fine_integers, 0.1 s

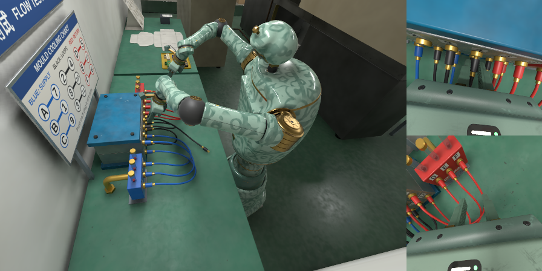R 520 -308 207, 45 -14 -88, -29 -96 0, 34. L 592 -32 132, 44 7 -89, 17 -99 0, 17. Base. Camera 394 666 790, -8 -67 -74, -100 2 9
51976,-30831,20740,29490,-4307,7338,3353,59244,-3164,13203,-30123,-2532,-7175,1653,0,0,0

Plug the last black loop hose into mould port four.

52126,-30826,20650,29495,-4306,7313,3353,60639,-2887,13150,-30080,-2516,-7413,0,-11,1,0
